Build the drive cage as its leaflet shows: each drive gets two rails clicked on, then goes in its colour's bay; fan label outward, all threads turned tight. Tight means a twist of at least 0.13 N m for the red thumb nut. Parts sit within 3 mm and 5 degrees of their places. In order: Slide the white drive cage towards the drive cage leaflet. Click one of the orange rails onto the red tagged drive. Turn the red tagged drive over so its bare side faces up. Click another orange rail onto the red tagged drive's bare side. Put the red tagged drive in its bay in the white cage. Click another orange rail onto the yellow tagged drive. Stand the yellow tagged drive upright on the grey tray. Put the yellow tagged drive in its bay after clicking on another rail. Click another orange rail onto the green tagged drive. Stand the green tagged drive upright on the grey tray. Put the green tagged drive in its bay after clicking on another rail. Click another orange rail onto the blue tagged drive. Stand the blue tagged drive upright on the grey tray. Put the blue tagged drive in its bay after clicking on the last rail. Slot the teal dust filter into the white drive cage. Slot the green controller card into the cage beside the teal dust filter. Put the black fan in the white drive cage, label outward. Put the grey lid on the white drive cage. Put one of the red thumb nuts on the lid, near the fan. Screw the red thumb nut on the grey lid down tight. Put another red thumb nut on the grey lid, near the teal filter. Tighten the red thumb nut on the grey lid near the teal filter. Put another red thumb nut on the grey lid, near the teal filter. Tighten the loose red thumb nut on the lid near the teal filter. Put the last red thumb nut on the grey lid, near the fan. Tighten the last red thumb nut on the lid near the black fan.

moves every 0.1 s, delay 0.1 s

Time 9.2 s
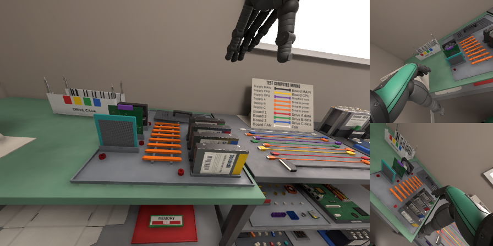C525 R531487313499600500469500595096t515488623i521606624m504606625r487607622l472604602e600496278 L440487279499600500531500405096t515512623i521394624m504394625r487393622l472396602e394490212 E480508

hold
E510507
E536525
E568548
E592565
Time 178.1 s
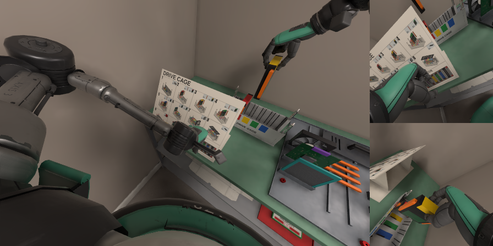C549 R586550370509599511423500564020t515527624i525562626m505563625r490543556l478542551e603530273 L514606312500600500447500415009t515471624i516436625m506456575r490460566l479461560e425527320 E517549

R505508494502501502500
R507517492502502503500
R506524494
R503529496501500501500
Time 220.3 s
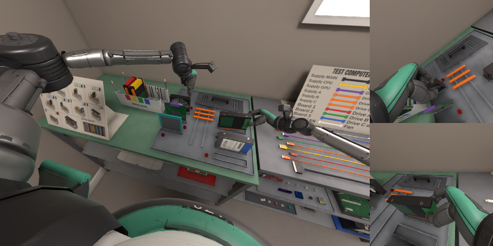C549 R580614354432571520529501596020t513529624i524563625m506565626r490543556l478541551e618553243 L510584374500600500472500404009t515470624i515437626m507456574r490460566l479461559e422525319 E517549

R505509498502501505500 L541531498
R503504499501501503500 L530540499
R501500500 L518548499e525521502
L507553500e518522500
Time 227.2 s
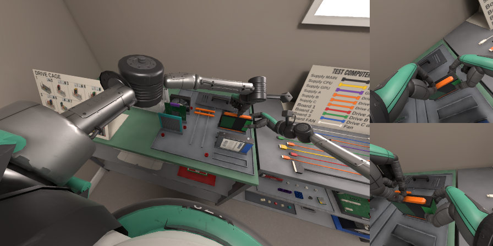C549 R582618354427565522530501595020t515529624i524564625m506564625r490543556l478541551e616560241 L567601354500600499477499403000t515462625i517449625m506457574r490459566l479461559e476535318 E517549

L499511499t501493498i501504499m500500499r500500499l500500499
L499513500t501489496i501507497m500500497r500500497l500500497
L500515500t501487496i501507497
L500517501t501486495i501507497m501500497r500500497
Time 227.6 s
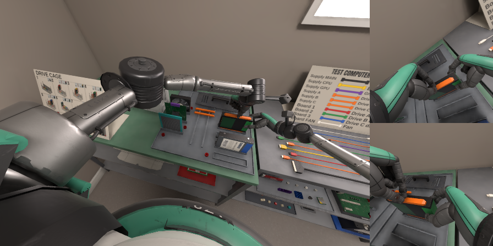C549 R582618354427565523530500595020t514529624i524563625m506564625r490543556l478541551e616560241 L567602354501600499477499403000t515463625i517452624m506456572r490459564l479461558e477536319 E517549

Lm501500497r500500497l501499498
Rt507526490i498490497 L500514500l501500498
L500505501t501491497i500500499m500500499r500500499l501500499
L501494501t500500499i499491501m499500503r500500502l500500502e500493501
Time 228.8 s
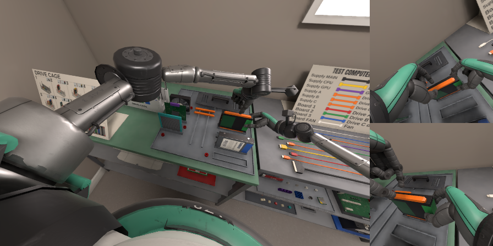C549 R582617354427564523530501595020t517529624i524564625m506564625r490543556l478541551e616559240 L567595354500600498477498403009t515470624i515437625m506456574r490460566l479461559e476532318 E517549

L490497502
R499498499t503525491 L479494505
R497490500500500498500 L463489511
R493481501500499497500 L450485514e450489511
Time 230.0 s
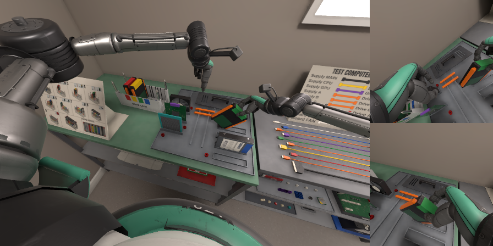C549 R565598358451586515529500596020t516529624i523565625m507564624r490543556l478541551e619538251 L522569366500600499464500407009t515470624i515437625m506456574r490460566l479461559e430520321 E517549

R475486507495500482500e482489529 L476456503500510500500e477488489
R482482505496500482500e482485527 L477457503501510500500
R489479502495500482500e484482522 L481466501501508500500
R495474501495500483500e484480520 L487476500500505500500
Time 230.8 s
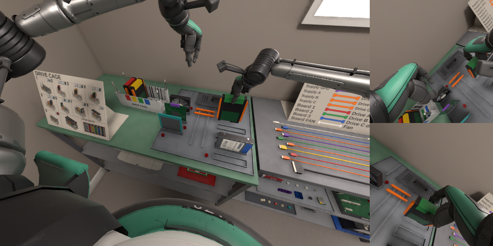C549 R555582361496600502529500596020t515529624i523564625m507565625r490543556l478541551e605524271 L509546368500600500447500415009t515470624i515437625m506456574r490460566l479461559e417513315 E517549

R502445500499495498500e500478496 L499500499
R505444503501490499500e503477492
R509462503501483498500
R511477504500477498500 L500501499500501500500
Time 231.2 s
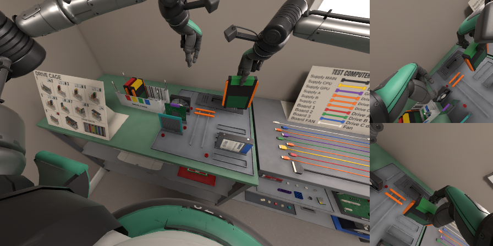C549 R557557362501600501519499598020t515529624i523565625m507565625r490543556l478541551e605515270 L509546368500600500448500415009t515470624i515437625m506456574r490460566l479461559e417513316 E517549

R513487506500474498500
R513493506501474498500
R513494506502474498500
R512493505501474498500
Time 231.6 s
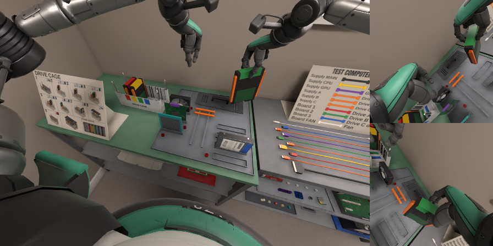C549 R563553364504600503481498598020t516529624i523565625m507565625r490543556l478541551e608516266 L509546368500600500447500415009t515470624i515437625m506456574r490460566l479461559e417513315 E517549

R512493505501474497500
R512494505501474497500
R512493505501474498500e495504506
R512493505502474498500e493503508
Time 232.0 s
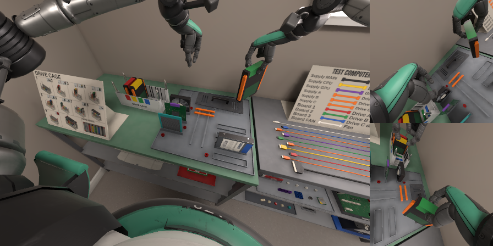C549 R568551367506600506445498583020t516529624i523565625m507565625r490543556l478541551e608520267 L509546368500600500447500415009t515470624i515437625m506456574r490460566l479461559e417513315 E517549

R512493505502474497500e489503511
R512494505501475497500e485502513
R509493504501479498500e485497512
R506496502501485498500
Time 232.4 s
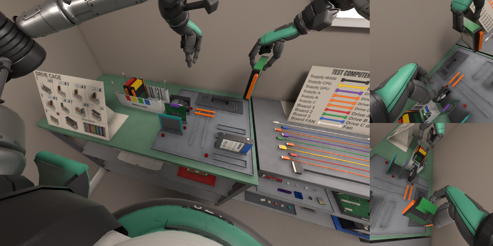C549 R573550369506599510420499560020t516529624i523565625m507565625r490543556l478541551e603521272 L509546368500600500447500415009t515470624i515437625m506456574r490460566l479461559e417514315 E517549

R503495501501492498500
hold
hold
hold
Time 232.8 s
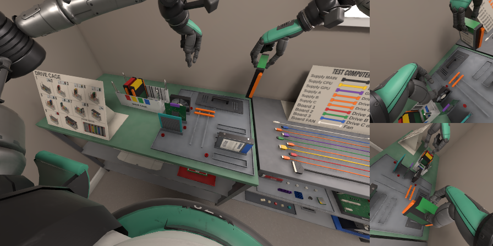C549 R575549370506599512412500548020t516529624i523565625m507565625r490543556l478541551e600520275 L509546368500600500447500415009t515470624i515437625m506456574r490460566l479461559e417513315 E517549

hold
hold
hold
hold
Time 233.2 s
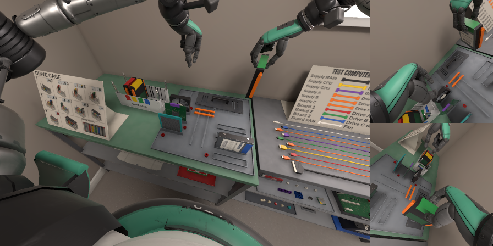C549 R575549370507599512413500548020t516529624i523565625m507565625r490543556l478541551e600520275 L509546368500600500447500415009t515470624i515437625m506456574r490460566l479461559e417513315 E517549

L499499498
hold
hold
L499499499
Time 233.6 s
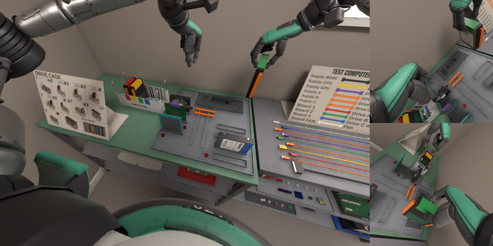C549 R575549370507599512413500548020t516529624i523565625m507565625r490543556l478541551e600520275 L509546368500600500447500415009t515470624i515437625m506456574r490460566l479461559e417513315 E517549

hold
hold
Rt502525491i500489497m498487495 B500506501
B500516504
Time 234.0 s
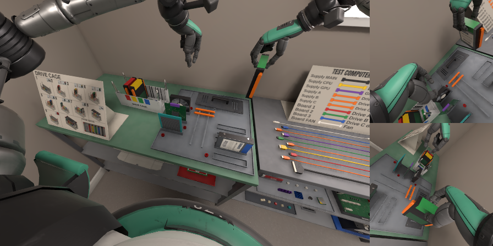C549 R575549370507599512413500548020t516529624i523565625m507565625r490543556l478541551e600520275 L509546368500600500447500415009t515470624i515437625m506456574r490460566l479461559e417513315 E517549

B501526507
B501536509
R492496501 B501544511
B501550512
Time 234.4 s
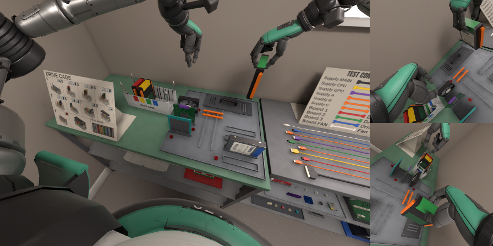C549 R575549370506599512413499549020t516529624i524565625m506565625r490543556l478541551e599520275 L509546368500600500447500415009t515470624i515437625m506456574r490460566l479461559e415513316 E517549

B501553513
B501554513
B501553513
B501549512
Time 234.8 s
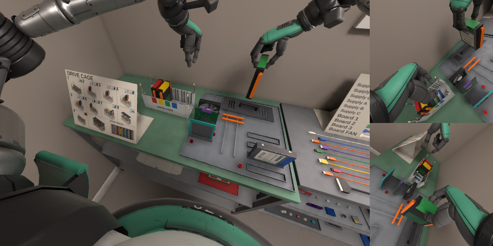C549 R575549370507599512413500548020t516529624i524565625m506565625r490543556l478541551e603520273 L509546368500600500447500415009t515470624i515437625m506456574r490460566l479461559e420513315 E517549

B501543511
B501535509
B501526506
B500515503
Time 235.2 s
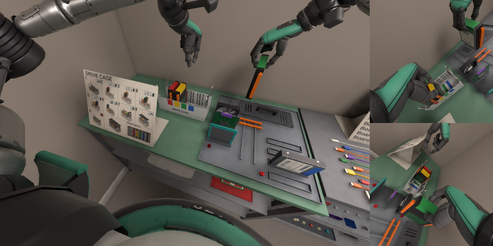C549 R575549370507599512413500548020t516529624i524565625m506565625r490543556l478541551e601520274 L509546368501600500447500415009t515470624i515437625m506456574r490460566l479461559e418513315 E517549

B500507502
B501510503
B503520505
B504532507
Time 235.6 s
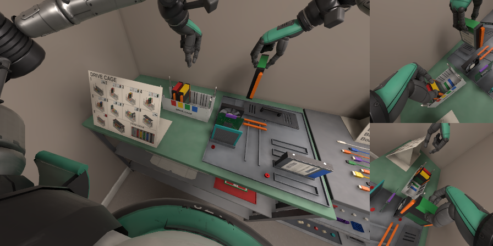C549 R575549370506599512413499549020t516529624i524565625m506565625r490543556l478541551e599520275 L509546368500600500447500415009t515470624i515437625m506456574r490460566l479461559e416514316 E517549

B505542510
Rt501525491 B506549513
B506554514
B506556514
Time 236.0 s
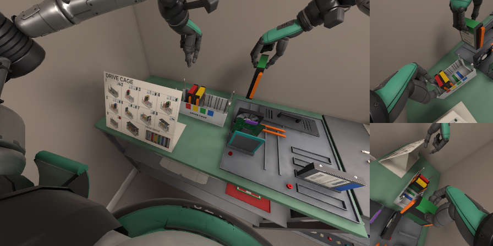C549 R575549370507599512412500548020t516529624i524565625m506565625r490543556l478541551e604520272 L509546368500600500447500415009t515470624i515437625m506456574r490460566l479461559e421513314 E517549

B506555513
B506551513
B506546511
B505538509
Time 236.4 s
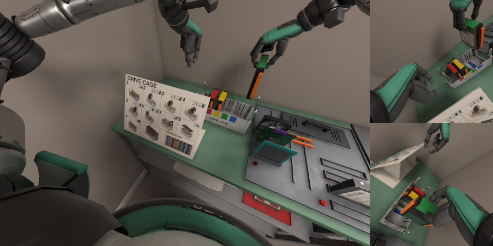C549 R575549370507599512413500548020t516529624i524565625m506565625r490543556l478541551e603520273 L509546368500600500447500415009t515470624i515437625m506456574r490460566l479461559e420513314 E517549

B503529507
B502517505
hold
hold
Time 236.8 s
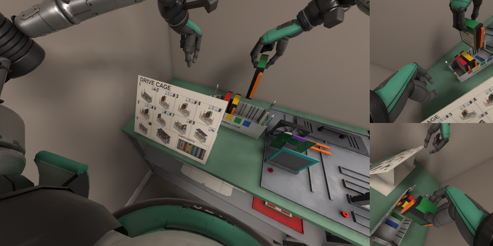C549 R575549370507599512413501548020t516529624i524565625m506565625r490543556l478541551e602520274 L509546368501600500447500415009t515470624i515437625m506456574r490460566l479461559e418513315 E517549

hold
hold
hold
hold
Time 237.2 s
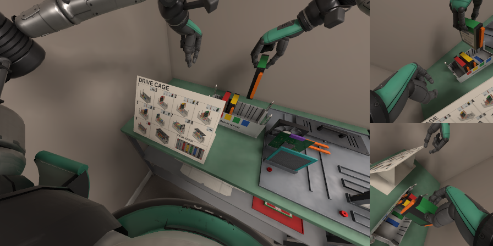C549 R575549370507599512413500549020t516529624i524565625m506565625r490543556l478541551e600520275 L509546368500600500447500415009t515470624i515437625m506456574r490460566l479461559e416513315 E517549

hold
hold
hold
Rt500525491i498488496
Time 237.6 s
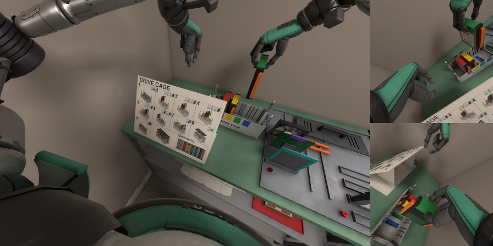C549 R575549370507599512413500548020t516529624i524565625m506565625r490543556l478541551e600520275 L509546368500600500447500415009t515470624i515437625m506456574r490460566l479461559e417513315 E517549

R499500498500500501500
R499507495499500506500
R500515493499500508500
R501524494499500506500
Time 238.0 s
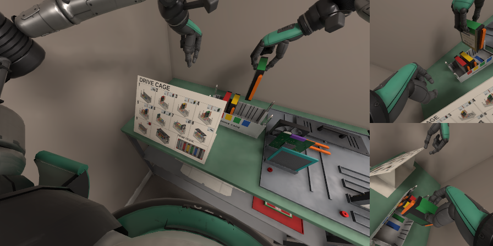C549 R575550369503599511413497549020t515529624i524564625m506565625r490543556l478541551e602522274 L509546368500600500447500415009t515470624i515437625m506456574r490460566l479461559e417513315 E517549

R501529496500500503500
R500530498
R499528499500500501500
R498524500
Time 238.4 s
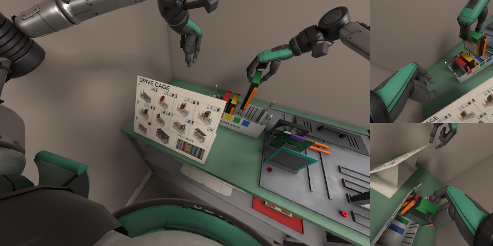C549 R575565368497599511413492549020t515529624i524564625m506565625r490543556l478541551e604530272 L509546368500600500447500415009t515470624i515437625m506456574r490460566l479461559e416514315 E517549

R498517500e500507499
R499506499e501501499
R500499498e501499500
Re501498500
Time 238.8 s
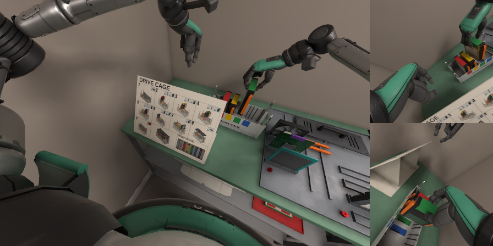C549 R575572368497599510413492549020t515529624i524564625m506565625r490543556l478541551e604533271 L509546368500600500447500415009t515470624i515437625m506456574r490460566l479461559e417513315 E517549

hold
hold
hold
hold
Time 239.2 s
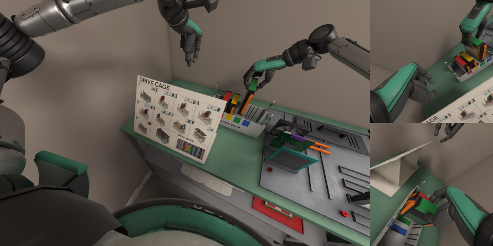C549 R575572368497599510413492549020t515529624i524564625m506565625r490543556l478541551e604533271 L509546368500600500447500415009t515470624i515437625m506456574r490460566l479461559e417513315 E517549

R499501499501502500500
R499505499500503500500
R500507499
R501508501499501501500
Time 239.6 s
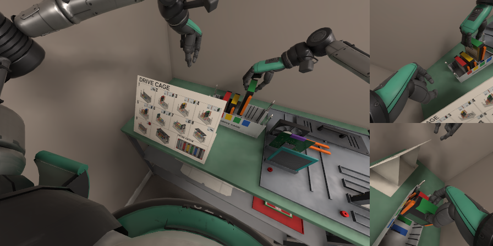C549 R575574368497599510414492551020t515529624i524564625m506565625r490543556l478541551e605534271 L509546368500600500447500415009t515470624i515437625m506456574r490460566l479461559e417513315 E517549

R502509504497500502500
R502508506496500502500
R501507504497500501500
R501507502498500501500
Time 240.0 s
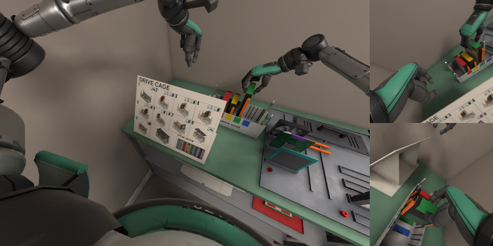C549 R576578369494600506415492551020t514529624i524564625m506565625r490543556l478541551e601535274 L509546368500600500447500415009t515470624i515437625m506456574r490460566l479461559e417513315 E517549

R500503500
R500499499t503525491
hold
hold
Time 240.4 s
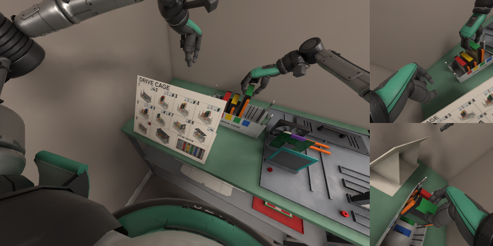C549 R576581370493600504415492552020t515529624i524564625m506565625r490543556l478541551e599536275 L509546368500600500447500415009t515470624i515437625m506456574r490460566l479461559e417513315 E517549

hold
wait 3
R499497500
hold
hold
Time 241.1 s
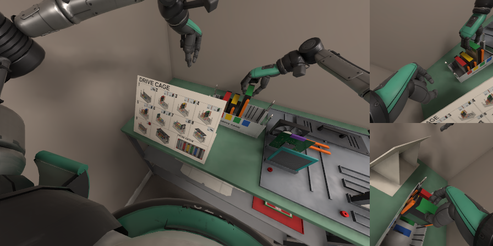C549 R576581370493600504415492552020t515529624i524564625m506565625r490543556l478541551e599536275 L509546368500600500447500415009t515470624i515437625m506456574r490460566l479461559e417513315 E517549

hold
R500504499
R500511499
R500517499
R500518500
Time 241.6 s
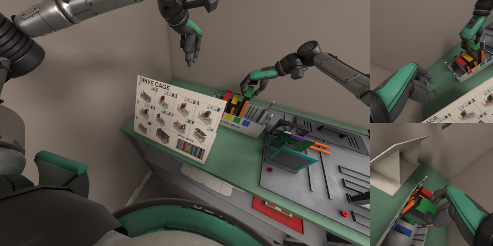C549 R576583370493600504415492552020t515529624i524564625m506565625r490543556l478541551e599538275 L509546368500600500447500415009t515470624i515437625m506456574r490460566l479461559e417513315 E517549

R500517499
R499513499
R499509499
R500506500
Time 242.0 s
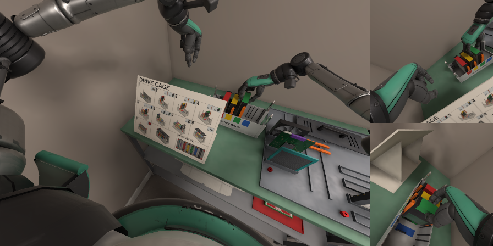C549 R576592370493600504415492552020t515529624i524564625m506565625r490543556l478541551e598542275 L509546368500600500447500415009t515470624i515437625m506456574r490460566l479461559e417513315 E517549

R500502500
hold
hold
hold
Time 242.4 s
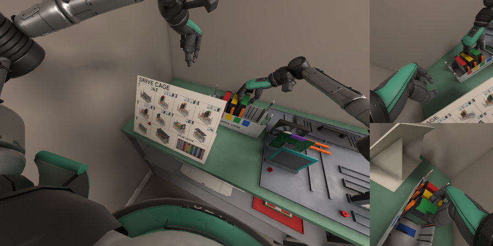C549 R576595370493600504415492552021t515529624i524564625m506565625r490543556l478541551e597543275 L509546368500600500447500415009t515470624i515437625m506456574r490460566l479461559e417513315 E517549

Rt502520493i499491497m500490496
Rt501516495i499493498m500492497
Rt501513496i499494498m500493497
Rt501511497i499495499m500494498
Rt501510498i499496499
Rt501509498m500495498
Ri500496499
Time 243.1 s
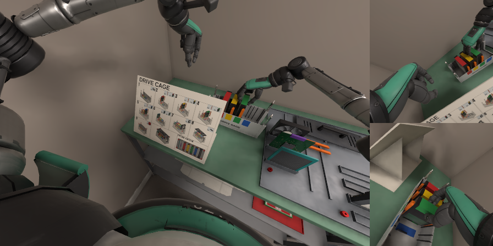C549 R576595370493600504415492552022t515528624i523565625m507565626r490543556l478541551e597543275 L509546368500600500447500415009t515470624i515437625m506456574r490460566l479461559e417513315 E517549

Rt501509498i500497499
Rt500508498m499496498
Rr500500501
R500500499t500506499i500498500m500497499
Rt500502500i500499500m500499500r500499500
R500499499500501500500t500499500i500501500m501500500r500500499
Rt500499500i500501500m500501500
